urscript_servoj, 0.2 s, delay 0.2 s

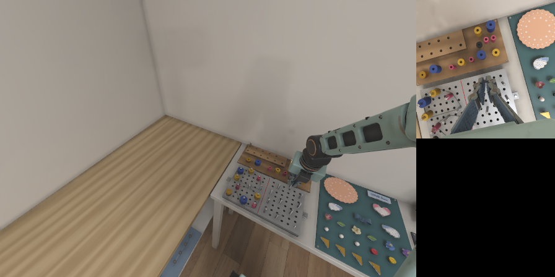R joints -2 24 17 119 -23 24 30, 502 128 69, 27 4 -96, 11 -99 -1, 6. Torso joints 309. Base. Camera -13 185 647, 60 45 -66, 60 -80 0
servoj([-0.0424, 0.4204, 0.2893, 2.0771, -0.4005, 0.4197, 0.5301])
rq_move(243)
set_torso([0.309])
set_base([0.000, 0.000, 0.0000])

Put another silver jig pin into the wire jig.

servoj([-0.0499, 0.4318, 0.2765, 2.0851, -0.4120, 0.4029, 0.5394])
rq_move(255)
